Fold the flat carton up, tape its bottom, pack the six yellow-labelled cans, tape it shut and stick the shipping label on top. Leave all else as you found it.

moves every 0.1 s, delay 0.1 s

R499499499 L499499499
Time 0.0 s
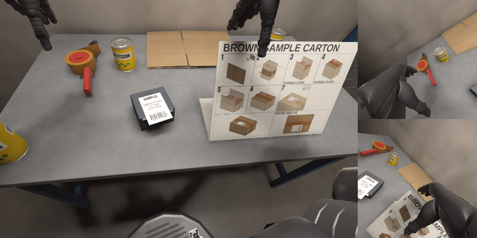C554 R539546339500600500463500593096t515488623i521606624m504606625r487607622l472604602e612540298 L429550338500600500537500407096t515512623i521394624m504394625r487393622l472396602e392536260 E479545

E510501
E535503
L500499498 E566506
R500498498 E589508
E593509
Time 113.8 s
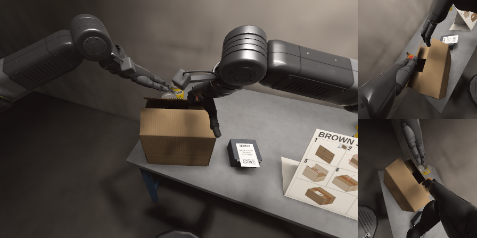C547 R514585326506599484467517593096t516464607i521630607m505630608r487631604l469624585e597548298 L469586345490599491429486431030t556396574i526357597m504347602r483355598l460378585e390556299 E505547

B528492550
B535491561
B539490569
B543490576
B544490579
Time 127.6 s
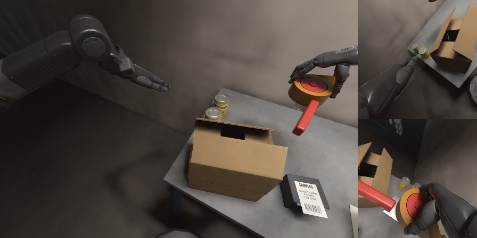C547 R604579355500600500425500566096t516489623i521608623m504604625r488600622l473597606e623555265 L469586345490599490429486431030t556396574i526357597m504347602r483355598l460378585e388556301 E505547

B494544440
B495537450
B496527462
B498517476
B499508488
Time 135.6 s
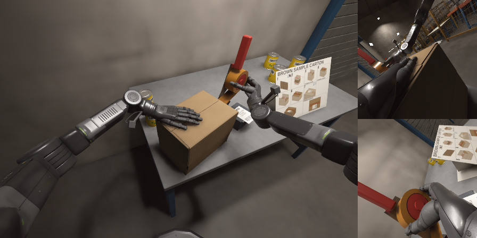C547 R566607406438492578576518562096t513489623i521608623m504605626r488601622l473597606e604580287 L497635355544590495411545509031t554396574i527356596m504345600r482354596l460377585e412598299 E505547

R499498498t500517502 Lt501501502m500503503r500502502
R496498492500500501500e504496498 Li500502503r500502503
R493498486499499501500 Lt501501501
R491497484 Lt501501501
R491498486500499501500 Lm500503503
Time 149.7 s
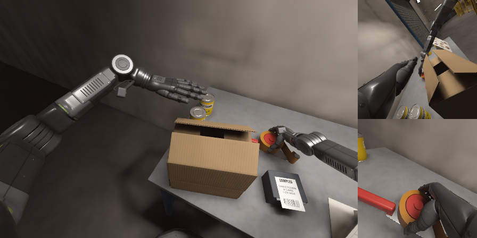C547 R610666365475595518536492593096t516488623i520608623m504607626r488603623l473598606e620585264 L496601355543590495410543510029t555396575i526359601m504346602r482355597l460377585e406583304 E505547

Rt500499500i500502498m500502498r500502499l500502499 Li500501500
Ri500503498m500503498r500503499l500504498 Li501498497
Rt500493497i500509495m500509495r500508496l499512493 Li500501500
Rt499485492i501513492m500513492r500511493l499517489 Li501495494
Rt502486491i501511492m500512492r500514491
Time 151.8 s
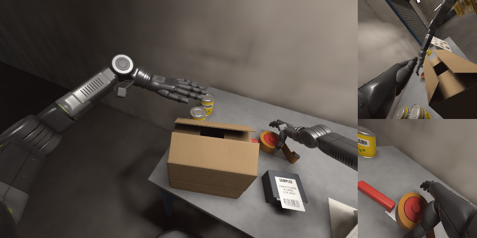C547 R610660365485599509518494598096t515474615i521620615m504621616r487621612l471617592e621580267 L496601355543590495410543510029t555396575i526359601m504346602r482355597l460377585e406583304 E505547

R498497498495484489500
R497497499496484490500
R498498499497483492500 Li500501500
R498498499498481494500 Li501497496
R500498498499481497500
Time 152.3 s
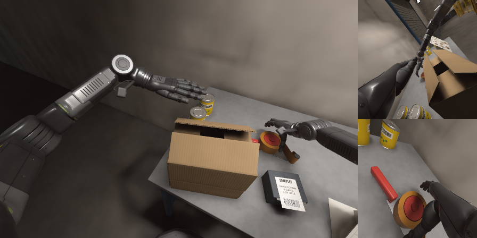C547 R610660364499600501492499600096t515474615i521620615m504621616r487621612l471617592e620578269 L496601355543590495410543510028t555396575i526361602m504346602r482355597l460377585e406583304 E505547

R500498498500480499500
R500498498500480500500
R499499498500479500500 Li500497496
R499499498500480500500 Li500501500
R499499498500484500500 Li500497496
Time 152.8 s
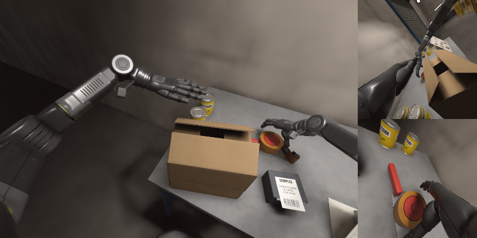C547 R611660364500600500460500591096t515474615i521620615m504621616r487621612l471617592e618582271 L496601355543590495410543510029t555396575i527359601m504346602r482355597l460377585e406583304 E505547

hold
R499498499500497499500
hold
Li500501500
Li500497496
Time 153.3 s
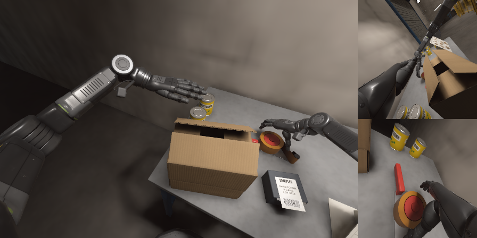C547 R611660364500600500450500586096t515474615i521620615m504621616r487621612l471617592e616584272 L496601355543590495410543510029t555396575i526359600m504346602r482355597l460377585e406583304 E505547

hold
hold
R498499500
hold
Li500501500
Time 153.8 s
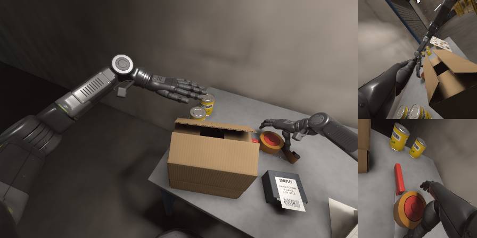C547 R610660364500600500450500586096t515474615i521620615m504621616r487621612l471617592e615584273 L496601355543590495410543510029t555396575i526359600m504346602r482355597l460377585e406583304 E505547

Li501497496
hold
R499499499
R499505499e497501503 Li500497496
R499512499e493505505 Li500501500
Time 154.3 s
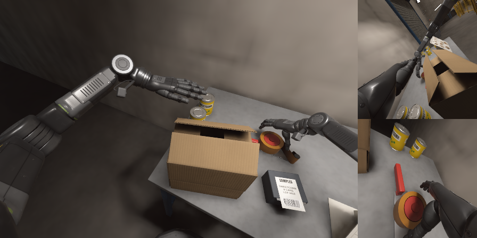C547 R610660364500600500450500586096t515474615i521620615m504621616r487621612l471617592e615584273 L496601355543590495410543510029t555396575i527359600m504346602r482355597l460377585e406583304 E505547

R499516499e491508506 Li500497496
R499515499
R499513499
R500510499
Li500501500
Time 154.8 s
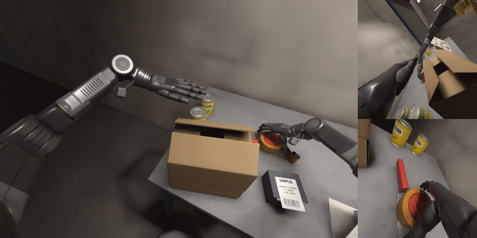C547 R610668364500600500450500587096t515474615i521620615m504621616r487621612l471617592e612587275 L496601355543590495410543510029t555396575i526359600m504346602r482355597l460377585e406583304 E505547

Li500498497
R499498499 Li500501500
Li501495494
hold
Rt500504503i500497503m500495504r500496503l500498503
Li500497496
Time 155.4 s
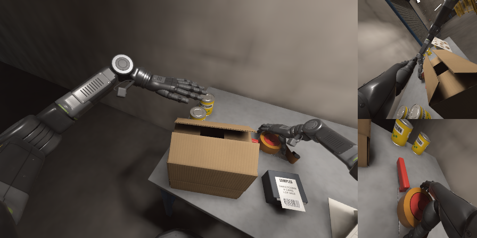C547 R610669364500600500450500586096t515474615i521620615m504621616r487621612l471617592e611588275 L496601355543590495410543510028t555396575i527360601m504346602r482355597l460377585e406583304 E505547

Rt500504503i500496503m500495504r500496503l500497503 Li500501500
Ri500494503m500494503r500495503l500496503
Ri500494503m500494503r500495503l500496504 Li500497496
Rt500502501i500496503m500494503r500495503l500496504
Rt500503501i500497502m500495502r500496503l500495504
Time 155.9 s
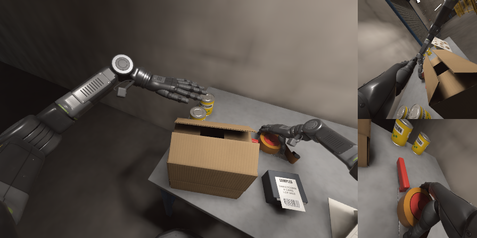C547 R610669364500600500450500586096t515479618i521612620m504611622r488613618l471612597e611588275 L496601355543590495410543510028t555396575i526361602m504346602r482355597l460377585e406583304 E505547

Rt500503502i500502499m500496503r500496503
Rt500503502m500496502r500495503l500494504
Rt500504502m500496501r500494502l500494503
Rt500506503m500499500r500494501
Rr500495500l500496502
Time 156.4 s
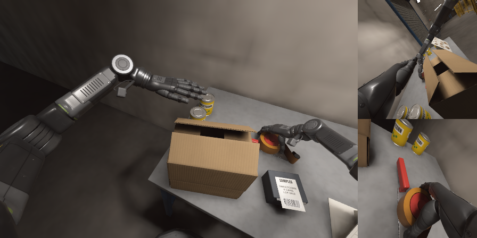C547 R610669364500600500450500586096t515484621i521614619m504607625r488606622l472601604e611588275 L496601355543590495410543510029t555396575i526360601m504346602r482355597l460377585e406583304 E505547

Rt500505501i500497501m500499500r500501500l500504498
Rt500516503i500492503m500494501r500501500
Rt501527504i500486504m500490501
Rt500528503i500486504m500488501r500496501
Rt500524503m500487502l500499500
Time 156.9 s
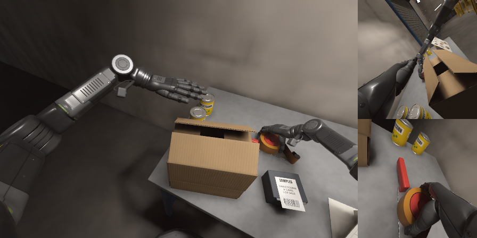C547 R610669364500600500450500586096t515491623i521608621m504607625r487604622l472603603e611588275 L496601355543590495410543510029t555396575i526359601m504346602r482355597l460377585e407583305 E505547

Rt500524503m500486502r500496501l500499501
Rl500501500
Rl500503498
Rl500501499
Li500501500
Li501497496
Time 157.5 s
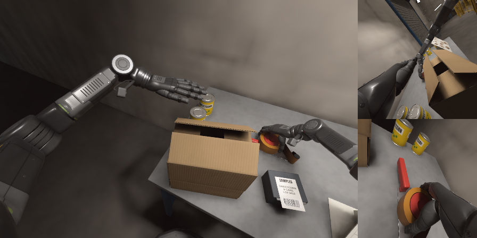C547 R610669364500600500450500586096t516491623i522609621m504608625r487604622l473601604e611588276 L496601355543590495410543510028t555396575i526360601m504346602r482355597l460377585e407583305 E505547

hold
hold
Rt498523502i498488504m501484501r500492501l499490504
Ri498487504r501490502l496493504 Li500497496
Rl496494503
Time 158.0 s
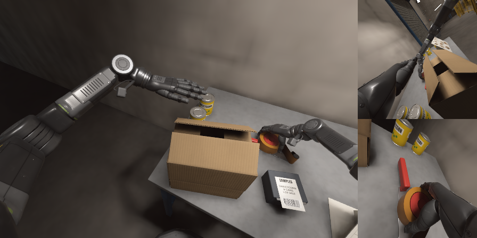C547 R610669364501600500450500586096t517491623i521610620m503609625r486604622l471596607e611588276 L496601355543590495410543510029t555396575i527359601m504346602r482355597l460377585e407583305 E505547

Rt496523502r501492501l495496502 Li500501500
Ri499486504l495497501 Li500497496
Rl495498501
R499500499t495523502l498501500
hold
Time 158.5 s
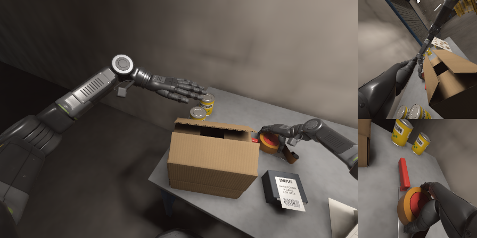C547 R610669364501600500450501586096t517491623i521610620m503609625r486604621l463592608e611588276 L496601355543590495410543510029t555396575i526359601m504346602r482355597l460377585e407583305 E505547

Li500501500
Li500497496
hold
hold
R499492499t496523502
R499482499 Li500501500
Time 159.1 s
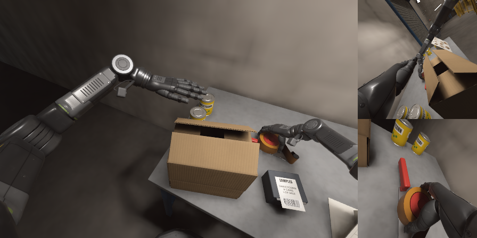C547 R610669364500600500450501587096t517491623i521610620m503609625r486605621l464592608e611588275 L496601355543590495410543510029t555396575i526359600m504346602r482355597l460377585e407583305 E505547

R500471500 Li501497496
R499463500 Li501497496
R499457499
R498459498
R499472499
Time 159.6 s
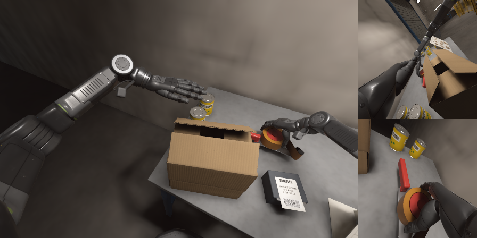C547 R610654364501600500450500587096t516492623i522610621m503609625r486604621l464592608e619580271 L496601355543590495410543510028t555396575i527360601m504346602r482355597l460377585e406583304 E505547

hold
hold
hold
hold
R498477499e505487498
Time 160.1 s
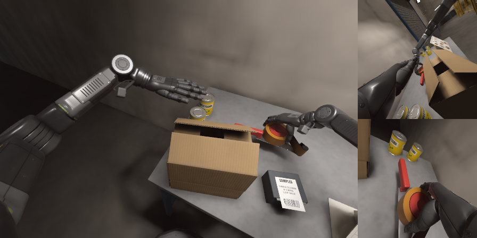C547 R610650364501600500450501587096t516492623i522610621m503609625r486604621l464592608e619579270 L496601355543590495410543510028t555396575i527360601m504346602r482355597l460377585e406583304 E505547

R499461499e509480495
R499462500e508482496
Re502495499
hold
hold
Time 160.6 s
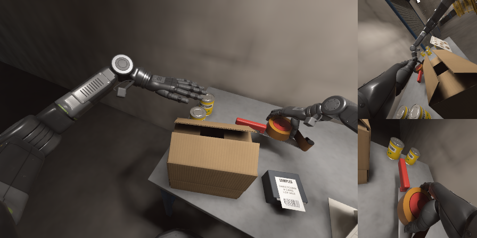C547 R610640364501600500450500587096t516492623i522610621m503609625r486604621l464592608e622573269 L496601355543590495410543510029t555396575i527360601m504346602r482355597l460377585e406583304 E505547

R499497499
hold
hold
L498499498
L498499499
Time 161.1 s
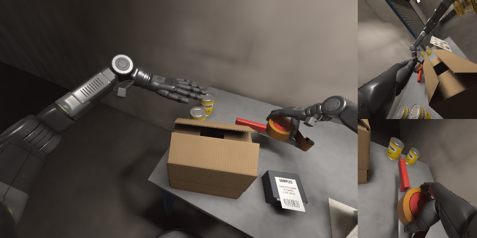C547 R610640364501600500450500586096t516492623i522610621m503609625r486604621l464592608e622573269 L496601355543590495410543510029t555396575i527359601m504346602r482355597l460377585e406583304 E505547

L498499499
hold
hold
B500502497
B499507489
Li500501500 B497514476
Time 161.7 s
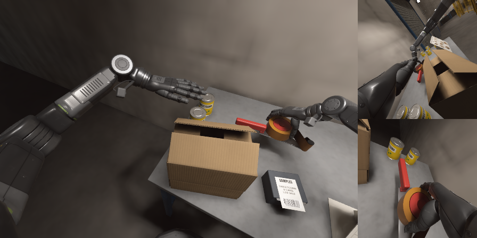C547 R610640364500600500450500586096t516492623i522610621m503609625r486604621l464592608e621573268 L496601355543590495410543510029t555396575i527359601m504346602r482355597l460377585e405583305 E505547

Li500497496 B496522463
R497495498501500500500 B495530451
B494537440
R498497499 B493542431
B494546425
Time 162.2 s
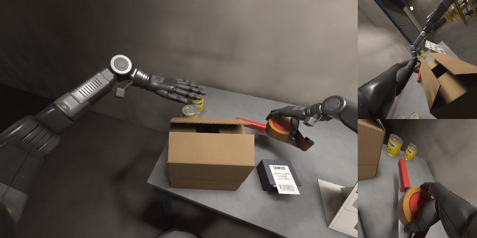C547 R609640364500600500450500586096t516492623i522610621m503609625r486604621l464592608e621573269 L495601355543590495410543510029t555396575i526360601m504346602r482355597l460377585e405583304 E505547

B494549421
Li500501500 B494550418
Li500497496 B493549419
B494548422
B494545426
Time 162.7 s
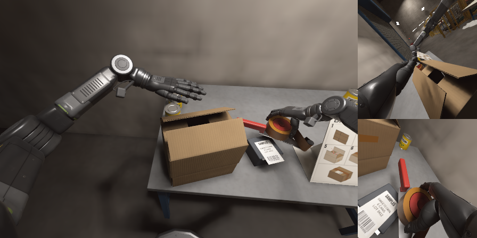C547 R610640364500600500450500586096t516492623i522610621m503609625r486604621l464592608e621573265 L496601355543590495410543510028t555396575i526361602m504346602r482355597l460377585e406583307 E505547

B494540433
Li500501500 B494535442
Li501497496 B495530452
B497522464
B498513477
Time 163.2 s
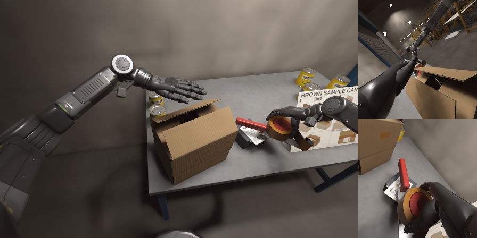C547 R611640364500600500450500586096t516492623i522610621m503609625r486604621l464592608e622574268 L496601355543590495410543510028t555396575i526361602m504346602r482355597l460377585e407583305 E505547

B499506490
hold
Li500501500
Li500497496
Li500497496
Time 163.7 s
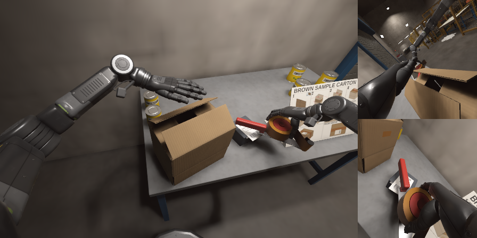C547 R610641364500600500450500586096t516492623i522610621m503609625r486604621l464592608e622573269 L496601355543590495410543510028t555396575i526361602m504346602r482355597l460377585e406583304 E505547

hold
hold
hold
hold
hold
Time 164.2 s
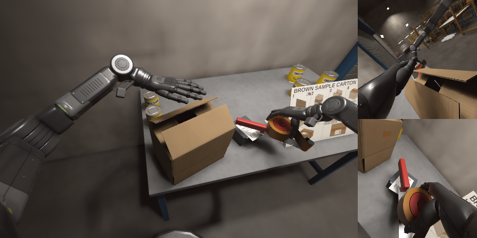C547 R610640364500600500450500586096t516492623i522610621m503609625r486604621l464592608e622573269 L496601355543590495410543510028t555396575i526360601m504346602r482355597l460377585e406583304 E505547

R499496499 L498498499
Re501502500 Le500502502
Re502505499 L498498499e500505503
Re503508499 Le500508503
R499495499e503508499 Le501509504
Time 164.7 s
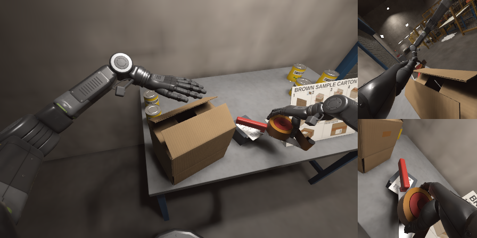C547 R610638363500600500450500586096t516492623i522610621m503609625r486604621l464592608e623572268 L496599355543590495410543510029t555396575i526360601m504346602r482355597l460377585e406582304 E505547

Re504510499 Le500510505
Re504512498 L499498499e500512506
Re505514499 Le500513506
Re504514499 Le500513506
Re504514499 Le500513506
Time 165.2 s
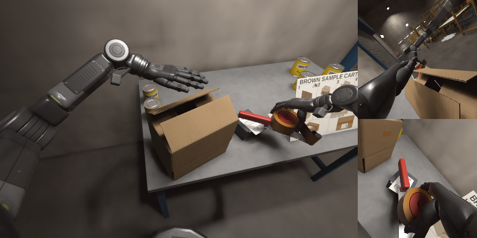C548 R610628362500600500450500586096t516492623i522610621m503609625r486604621l464592608e625568265 L496588353543590495410543510029t555396575i526359601m504346602r482355597l460377585e405578305 E505547

Re504513500 Le500512507
Re504514500 Le500513507
Re504514500 Le500512507
R499497499e503512500 L499499498e500510505
Re502509501 Li500501500e500508504
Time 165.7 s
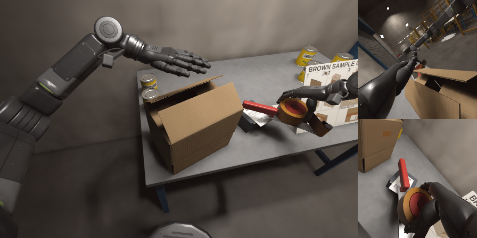C549 R610616358500600500450500586096t516492623i522610621m503609625r486604621l464592608e627564261 L496577349543590495410543510029t555396575i526359601m504346602r482355597l460377585e405572305 E505547

R499498499 L498500499i500497496
Re500504502 Le501504502
hold
L499500499
Li501497496
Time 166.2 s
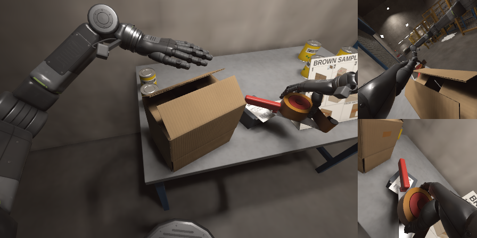C550 R610613357500600500450500586096t516492623i522610621m503609625r486604621l464592608e627562260 L495574348543590495410543509029t555396575i526359601m504346602r482355597l460377585e404570304 E505547

hold
Li500501500
R498496499 Li500497496
R492483502506503507500 L498490497500501499500
R484466506513507515500 L497479494499503497500
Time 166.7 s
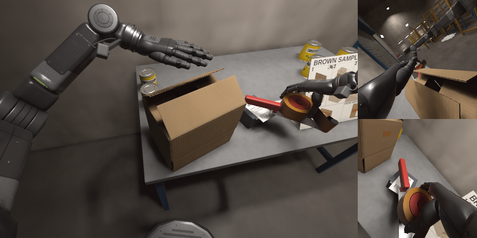C550 R609611357498600502451497587096t516492623i522609621m503609625r486604621l464592608e627562259 L495573348543590495410543510028t555396575i526360601m504346602r482355597l460377585e405570304 E505547

R479454508518509521500 L496475492499504496500
R476450508519509523500 L495480492499504495500
R476452508519509523500 L495488493499504495500i500501500
R476452509519510523500 L495492494498503495500i501497496
R476454509519510523500 L496496493498503495500
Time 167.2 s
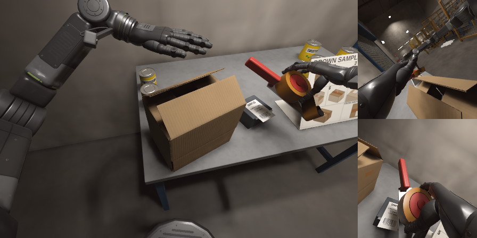C550 R597589364465587535474455586096t516492623i522609621m503609625r486604621l464592608e631563250 L494565345549586490415550514028t555396575i526361602m504346602r482355597l460377585e405570305 E505547

R476453508519510524500e503502491 L495498493499503495500
R475454508519509523500 L495501492499504495500
R475454509519510523500 L495504493499504495500
R474454510519510523500 L495506493499503495500i500501500
R474454510519510523500 L495510494499503495500i500497497
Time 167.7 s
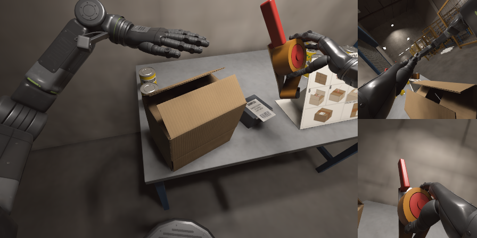C550 R584566369446553565511428568096t516492623i522609621m503609625r486604621l464592608e631564248 L493565342556582486420557518028t555396575i527360601m504346602r482355597l460377585e403574303 E505547

R473454509520509522500e492513519 L494514494499503495500i500497496e495512493
R472455509520509522500 L494518494499503495500e495514492
R472456510519510523500 L494525494499503495500i500500499e495518490
R473455511519510523500 L495529493499503495500i500501500e497521489
R480468507514507516500 L496522495500502496500i500497496
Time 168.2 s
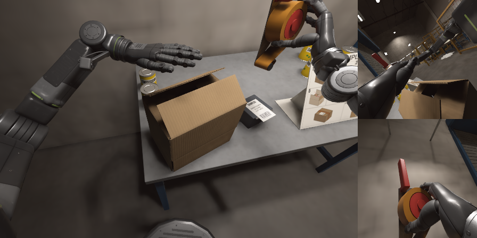C550 R572543375446507584549422539096t515492623i522609621m503609625r486604621l464592608e625571260 L491575339562576482426564521028t555396575i526361602m504346602r482355597l460377585e401582299 E505547

L498510497
R499495499
R501497498
hold
hold
